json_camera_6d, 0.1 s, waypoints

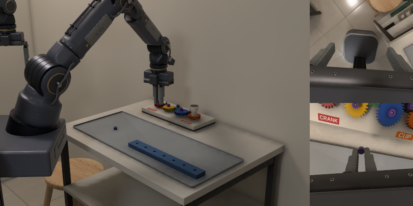R 15 -9 1639, 1 95 32, 86 16 -49, 12. L -569 -159 1638, 1 95 32, 100 -2 2, 110. Base. Camera 615, -1 -95 -32
{"right": {"position": [0.015, -0.009, 1.639], "rotation": [0.510, -0.276, 0.815, 0.860, 0.157, -0.485], "gripper": 0.012}, "left": {"position": [-0.569, -0.159, 1.638], "rotation": [-0.029, -0.321, 0.947, 1.000, -0.016, 0.025], "gripper": 0.110}, "base": [0.000, 0.000, 0.000]}

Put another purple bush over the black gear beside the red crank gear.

{"right": {"position": [0.024, -0.018, 1.667], "rotation": [0.553, -0.268, 0.789, 0.833, 0.171, -0.526], "gripper": 0.000}, "left": {"position": [-0.569, -0.159, 1.638], "rotation": [-0.029, -0.321, 0.947, 1.000, -0.017, 0.025], "gripper": 0.110}, "base": [0.001, 0.000, 0.001]}
